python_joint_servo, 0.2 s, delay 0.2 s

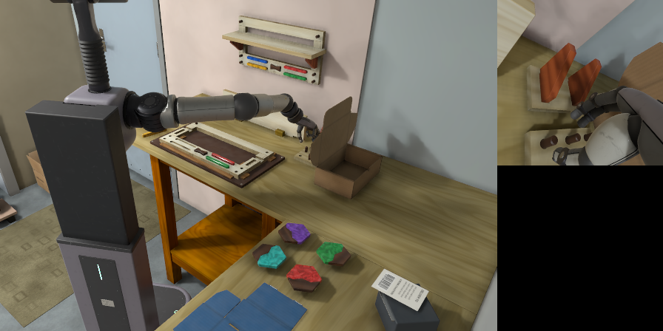R joints 114 79 44 66 -118 -55 77, 445 -639 953, 2 -5 -100, 27 -96 6, 37, tips 12 15 105, 20 64 105, 5 64 105, -8 34 55. Torso joints 826. Base. Camera -1026 -652 1728, 84 14 -53, 17 -98 1
arm.servo_j([1.991, 1.382, 0.771, 1.158, -2.064, -0.966, 1.349])
arm.gripper.move(0.037)
arm.move_thumb(0.012, 0.015, 0.105)
arm.move_index(0.020, 0.064, 0.105)
arm.move_middle(0.005, 0.064, 0.105)
arm.move_ring(-0.008, 0.034, 0.055)
torso.move(0.826)
base.move(0.000, 0.000, 0.000)

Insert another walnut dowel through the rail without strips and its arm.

arm.servo_j([1.975, 1.375, 0.766, 1.153, -2.067, -0.953, 1.364])
arm.gripper.move(0.025)
arm.move_thumb(0.012, 0.020, 0.105)
arm.move_index(0.020, 0.059, 0.105)
arm.move_middle(0.005, 0.059, 0.105)
